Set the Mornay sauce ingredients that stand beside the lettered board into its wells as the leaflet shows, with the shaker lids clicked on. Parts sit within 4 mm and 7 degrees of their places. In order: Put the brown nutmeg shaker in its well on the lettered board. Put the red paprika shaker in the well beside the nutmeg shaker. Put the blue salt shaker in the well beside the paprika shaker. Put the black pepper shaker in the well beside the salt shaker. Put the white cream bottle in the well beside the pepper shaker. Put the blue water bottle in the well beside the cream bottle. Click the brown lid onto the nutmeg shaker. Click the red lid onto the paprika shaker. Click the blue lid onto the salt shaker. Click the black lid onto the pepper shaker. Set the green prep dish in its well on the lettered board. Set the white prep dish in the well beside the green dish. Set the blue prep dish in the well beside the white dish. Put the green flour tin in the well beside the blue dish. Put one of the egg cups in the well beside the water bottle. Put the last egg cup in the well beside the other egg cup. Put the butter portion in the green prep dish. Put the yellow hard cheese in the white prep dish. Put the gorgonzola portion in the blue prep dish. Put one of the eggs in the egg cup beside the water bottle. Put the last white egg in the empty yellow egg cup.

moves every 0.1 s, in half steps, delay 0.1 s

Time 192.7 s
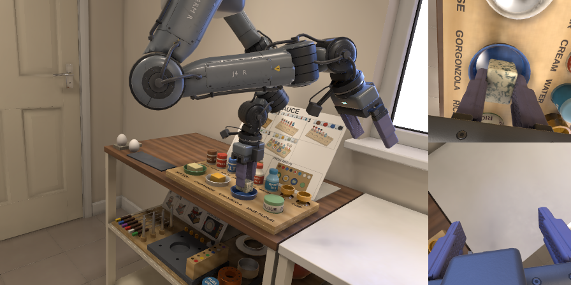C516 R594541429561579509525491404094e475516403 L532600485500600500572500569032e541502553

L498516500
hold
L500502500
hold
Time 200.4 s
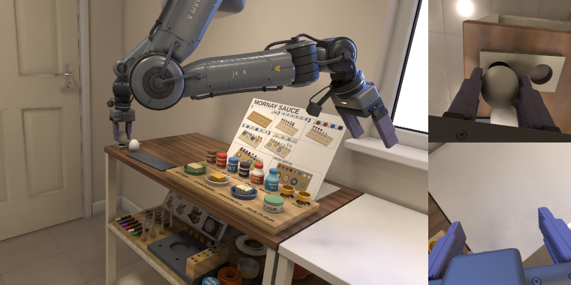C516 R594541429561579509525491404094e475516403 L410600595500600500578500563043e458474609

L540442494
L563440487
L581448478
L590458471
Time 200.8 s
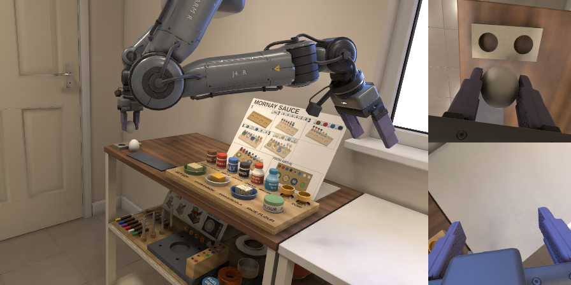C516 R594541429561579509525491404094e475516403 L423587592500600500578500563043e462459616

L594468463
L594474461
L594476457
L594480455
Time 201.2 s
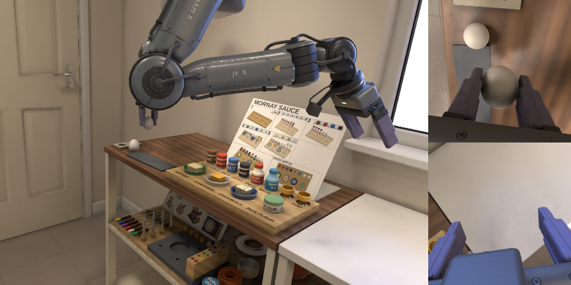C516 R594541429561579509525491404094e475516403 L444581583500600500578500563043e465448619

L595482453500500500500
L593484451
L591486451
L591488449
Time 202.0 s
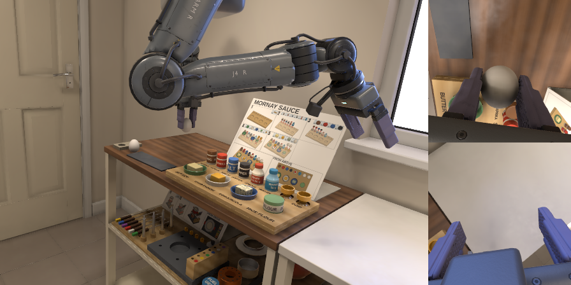C516 R594541429561579509525491404094e475516403 L485575560500600500578500563043e470454619

L589494440e557572491
L587496440e571582486
L587498442
L583498440
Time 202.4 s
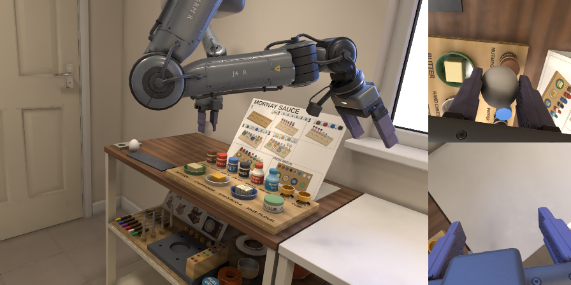C516 R594541429561579509525491404094e475516403 L504574547501600500578500563043e484471616

L585498438
L585500438
L583502436e615558436
L584502432e632530435
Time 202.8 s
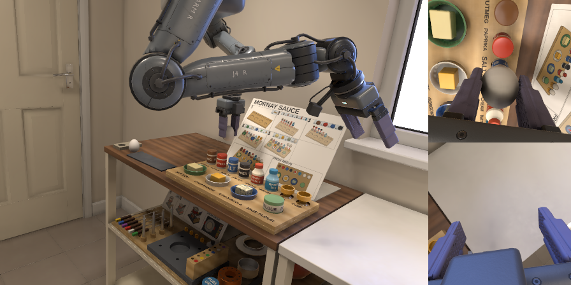C516 R594541429561579509525491404094e475516403 L523574533500600500578500563043e507488604

L584502432e632506435
L579504434e626488430
L578508432e618476428
L578508430e608468423
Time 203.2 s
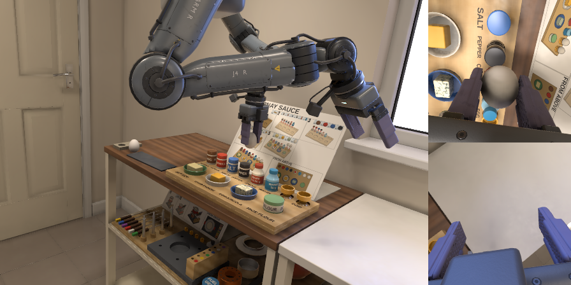C516 R594541429561579509525491404094e475516403 L542575518500600500578500563043e535486588

L576510428e588474420
L574514426e562494419
L570522423e542510418
L564528425e532514418
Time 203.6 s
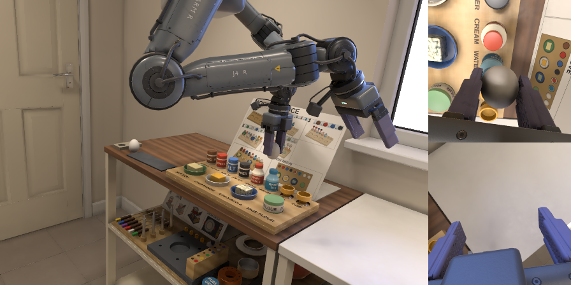C516 R594541429561579509525491404094e475516403 L558579501500600500578500563043e551484569

L550536432
L533542444
L516540465
L505534484
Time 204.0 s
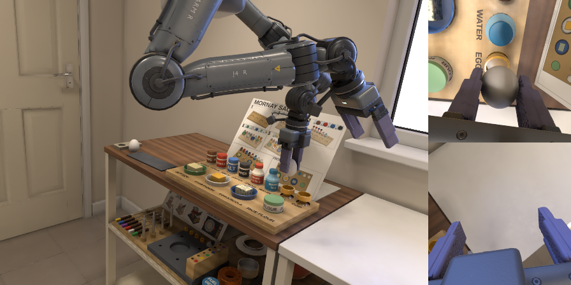C516 R594541429561579509525491404094e475516403 L566588489500600500578500563043e553488555

L502524496
L500516498e490514497
L500508500
hold
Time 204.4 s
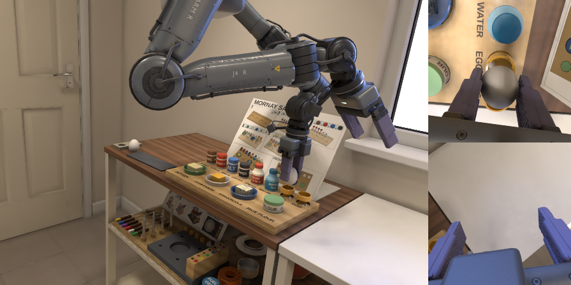C516 R594541429561579509525491404094e475516403 L567592488500600500578500563043e552491553

hold
hold
L498506500
L498512502
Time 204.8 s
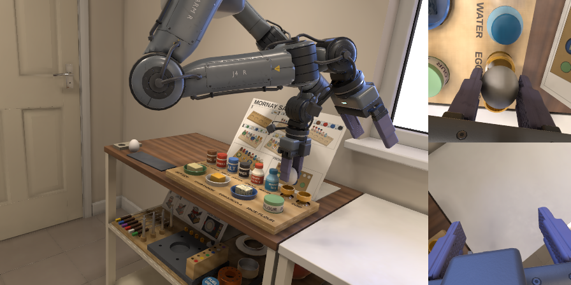C516 R594541429561579509525491404094e475516403 L566592488500600500578500563043e551491553

L500518502
L500520500
L500516500
L500510500
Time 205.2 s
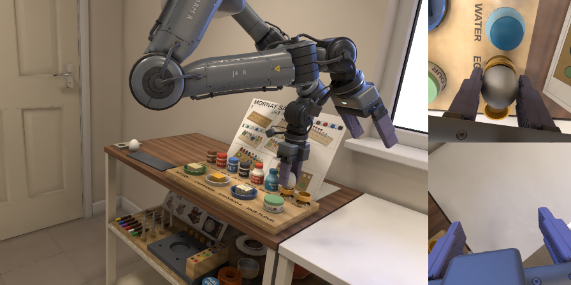C516 R594541429561579509525491404094e475516403 L566596488500600500578500563043e550493553

hold
hold
L500500500
hold
L500500500500500500511
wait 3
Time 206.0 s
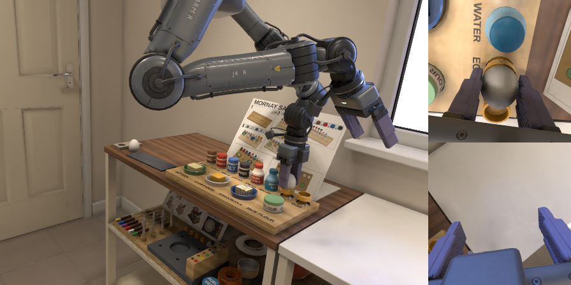C516 R594541429561579509525491404094e475516403 L566597489500600500578500563043e550493552

hold
hold
L500498500
L500484500
L500466500
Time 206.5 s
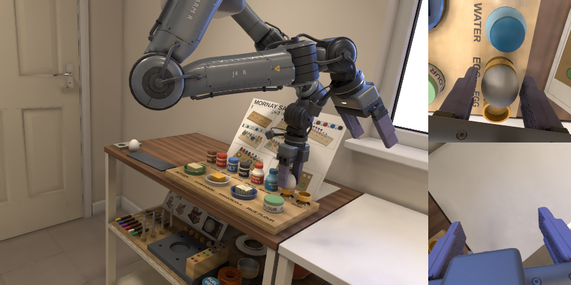C516 R594541429561579509525491404094e475516403 L566596489500600500578500563054e550492553

L500454502
L492450506
L467466522
L440484543
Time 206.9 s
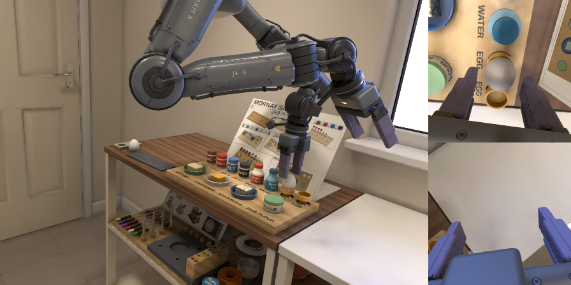C516 R594541429561579509525491404094e475516403 L565586489500600500578500563054e551490558

L419496556e473500565
L411498560
L409500559
L409502561
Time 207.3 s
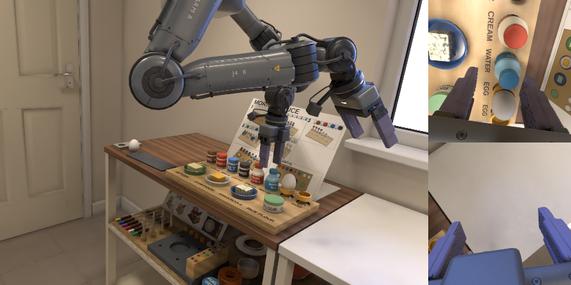C516 R594541429561579509525492404094e475516403 L547585502500600500578500563054e543490573

L411502560
L411502560e451496564
L409502559e447490565
L409502561e438488567
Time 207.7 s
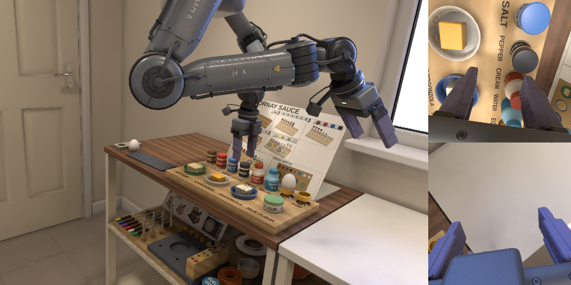C516 R594541429561579509525492404094e475516403 L527585515500600500578500563054e532490588

L409504561e433482567
L411504560e429472566
L411504560e421464566
L409504559e398462569
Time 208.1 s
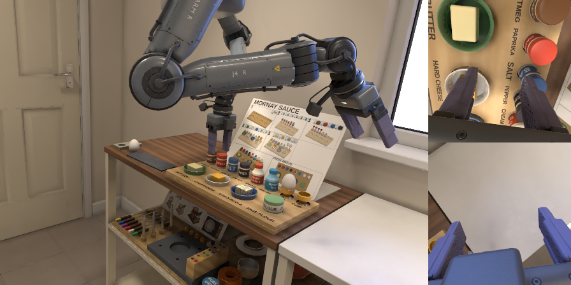C516 R594541429561579509525492404094e475516403 L507586529500600500578500563054e516484603

L409504559e381460564
L409504561e377456552
L413504562e382456536
L415504562e395456525
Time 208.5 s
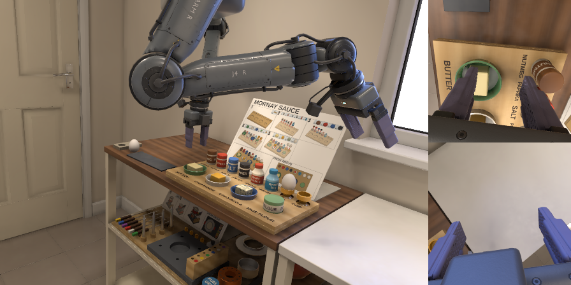C516 R594541429561579509525492404094e475516403 L486587542499600500578500563054e490475614

L413504562e409458515
L411506562e423462508
L411506562e438464505
L411506560
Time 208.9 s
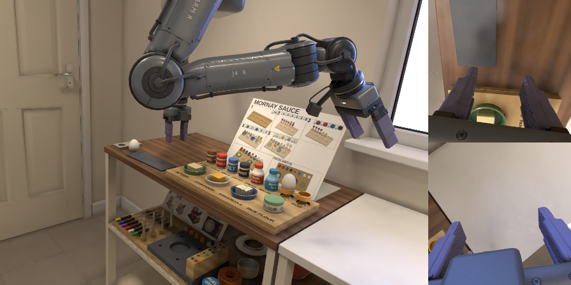C516 R594541429561579509525492404094e475516403 L466588556499600500578500563054e472466617

L411508560
L413508560e474484499
L411508560
L409510559
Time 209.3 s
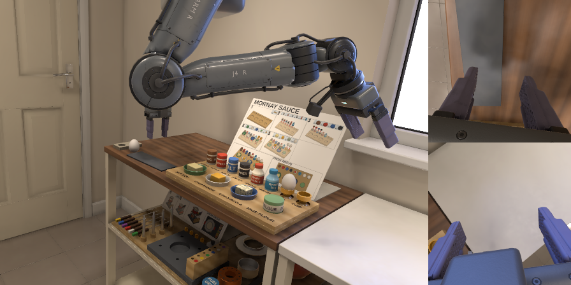C516 R594541429561579509525491404094e475516403 L446589570500600500578500563054e467462617

L413514558
L417516556e478512491
L440516539e482514491
L467514520500500500510
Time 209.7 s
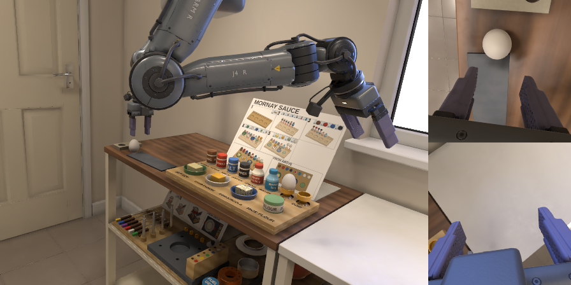C516 R594541429561579509525491404094e475516403 L428592582500600500578500563054e463465615

L490512507
L498508502
hold
hold
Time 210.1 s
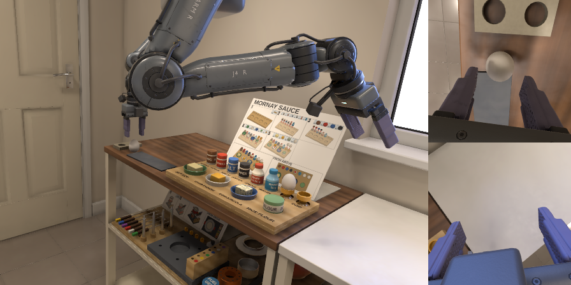C516 R594541429561579509525491404094e475516403 L425594584500600500578500563063e463467614

hold
hold
hold
L500524500
L500546502
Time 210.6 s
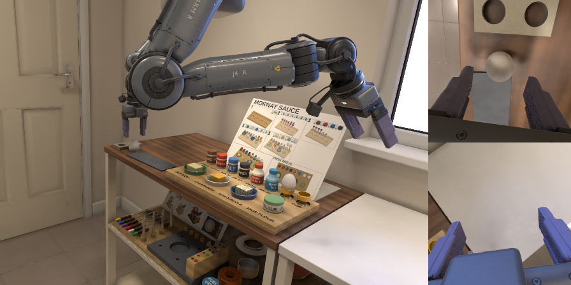C516 R594541429561579509525491404094e475516403 L425595584500600500578500563064e462469613

L500554498
L500552500500500500473
L500536500
L500516500
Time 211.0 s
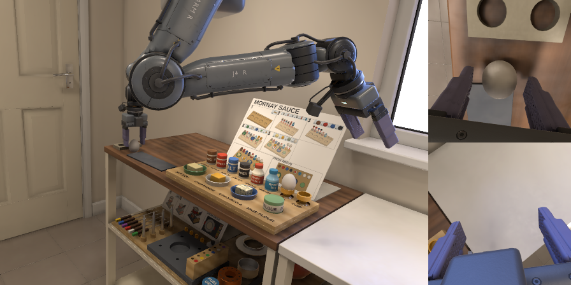C516 R594541429561579509525491404094e475516403 L425607584501600499578500563064e462477610

L498504502
hold
L500500500
hold
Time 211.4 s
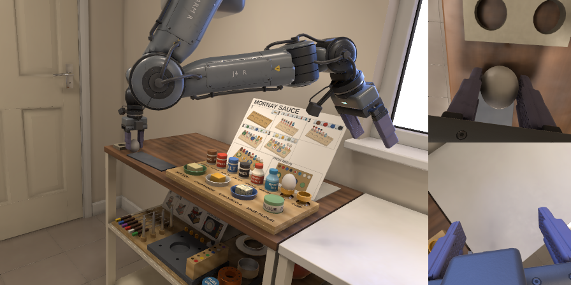C516 R594541429561579509525491404094e475516403 L425608584500600500578500563043e462478609

hold
hold
L500484500
L502466500
L508452502
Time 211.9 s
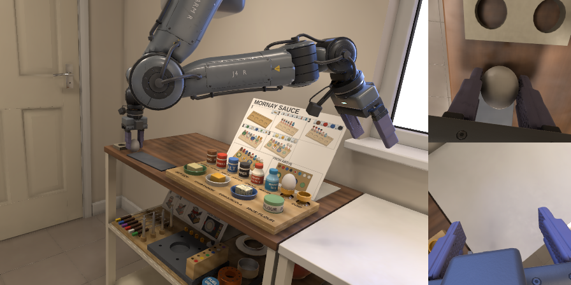C516 R594541429561579509525491404094e475516403 L425605584500600500578500563043e462474611

L520444499
L544438492
L569436486500500500500
L585446476
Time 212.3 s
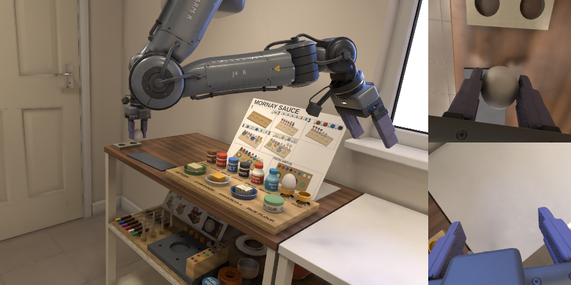C516 R594541429561579509525491404094e475516403 L432592583500600500578500563043e464460617

L594456467
L596466459
L596472455
L594476455
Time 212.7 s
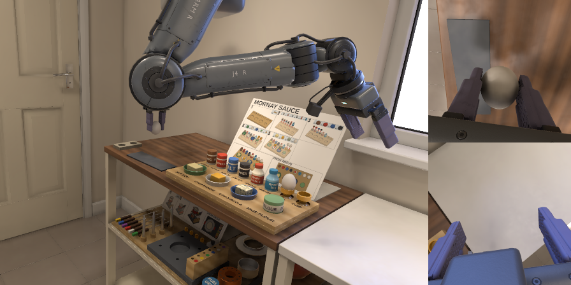C516 R594541429561579509525491404094e475516403 L453583575500600500578500563043e466451619

L595480453
L597482449
L595484447
L593486445
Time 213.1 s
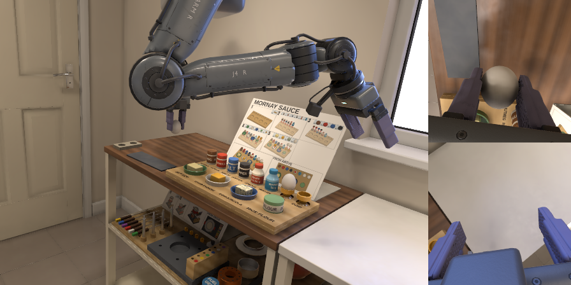C516 R594541429561579509525491404094e475516403 L474578564500600500578500563043e469453619

L593488443
L593490441e554562493
L593492441e571576486
L593492441
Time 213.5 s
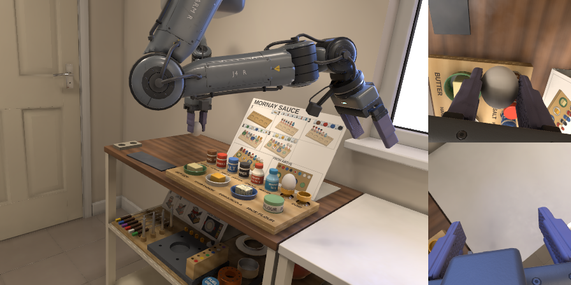C516 R594541429561579509525491404094e475516403 L495576551501600500578500563043e480466618

L589494438
L589496438
L587496438
L585496436e614562432
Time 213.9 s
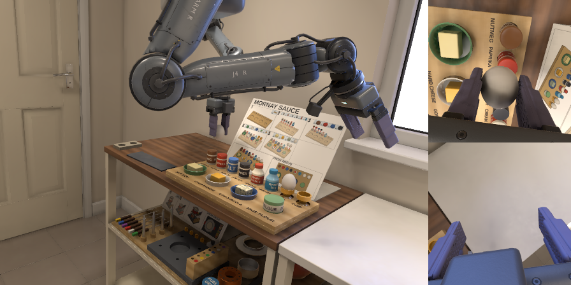C516 R594541429561579509525491404094e475516403 L515574537501600499578500563043e501485607

L586500432e628536430
L586502432e632508429
L586500432e630488429
L584500430e620474426
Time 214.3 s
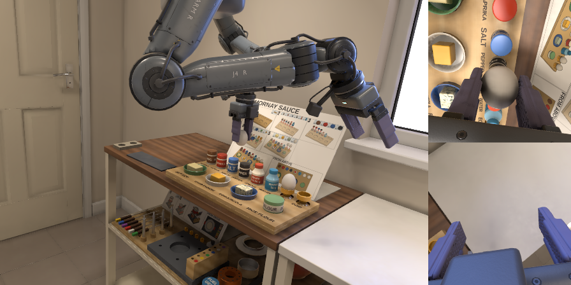C516 R594541429561579509525491404094e475516402 L535574523501600500578500563043e529488592

L582504428e610464422
L582506428e598460417
L582508428e572478418
L578510426e548498418
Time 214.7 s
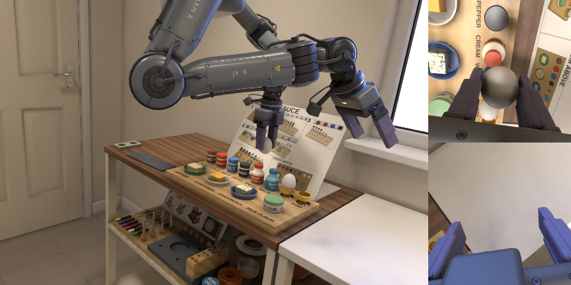C516 R594541429561579509525491404094e475516403 L553576507500600500578500563043e550481573

L574514422e536506414
L572520420e531508409
L566526419
L550536428
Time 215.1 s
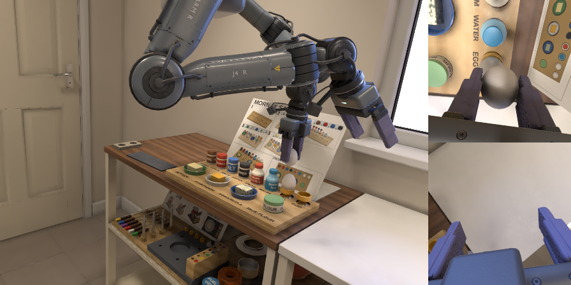C516 R594541429561579509525491404094e475516403 L570580489500600500578500563043e557483553

L535544440
L518542463
L507534482
L500526496
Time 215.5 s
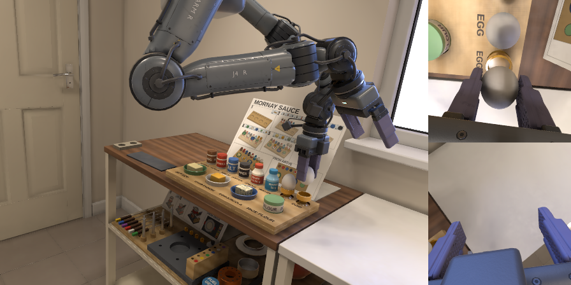C516 R594541429561579509525491404094e475516403 L576589478500600500578500563043e556487541

L498516498
L500508500
hold
hold
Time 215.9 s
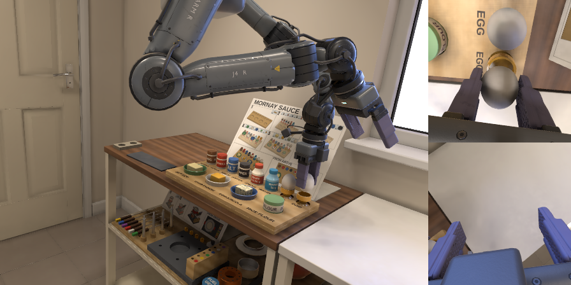C516 R594541429561579509525491404094e475516403 L576592478500600500578500563043e556488540

hold
L500506502
L502514504
L500520502
